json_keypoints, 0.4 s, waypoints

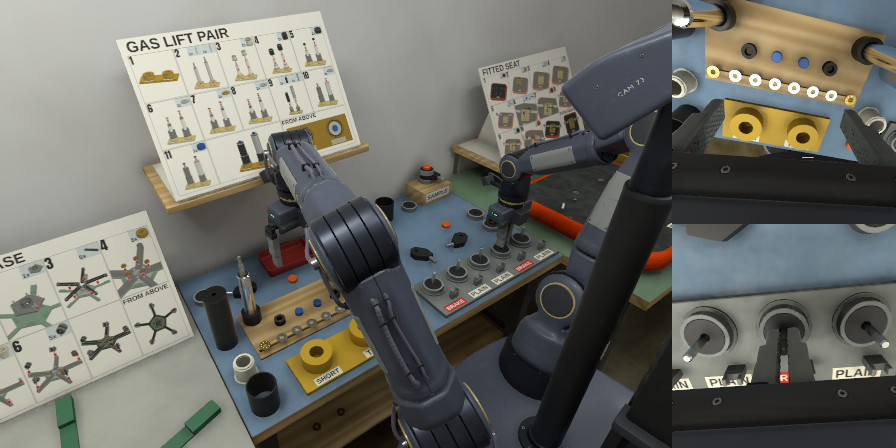R 306 -359 810, 0 0 -100, -12 -99 0, 7. L 474 161 963, 0 0 -100, 0 -100 0, 110. Base. Camera -136 539 1507, 65 -51 -56, -63 -77 -4
{"right": {"points": [306.4, -358.8, 930.5, 308.0, -345.6, 810.5, 304.7, -372.0, 810.5]}, "left": {"points": [474.5, 160.6, 1083.0, 474.3, 95.6, 963.0, 474.3, 225.6, 963.0]}, "base": [0.0, 0.0, 0.000]}

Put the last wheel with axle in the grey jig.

{"right": {"points": [306.4, -359.2, 929.8, 308.5, -338.9, 809.9, 303.9, -379.3, 809.8]}, "left": {"points": [474.5, 160.7, 1082.9, 474.4, 95.8, 962.9, 474.4, 225.8, 963.0]}, "base": [0.1, 0.1, 0.000]}
